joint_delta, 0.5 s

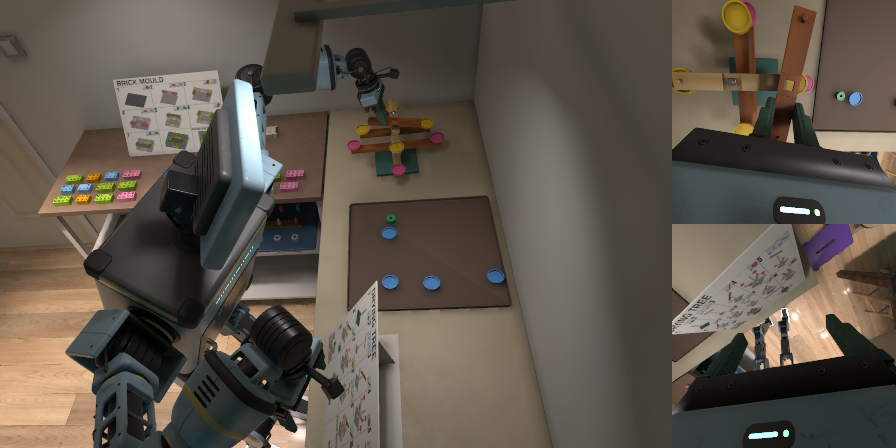R joints 143 43 -87 104 -63 106 -114, 431 -199 403, 0 0 -100, 0 -100 0, 110. L joints 87 123 -70 89 -69 70 -21, 230 747 258, 31 6 -95, 21 -98 1, 25. Torso joints 430. Base. Camera 727 -471 1274, -35 56 -75, 91 39 -12

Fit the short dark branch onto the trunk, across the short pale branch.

R499500499500500499500500 L494481487433477485565492
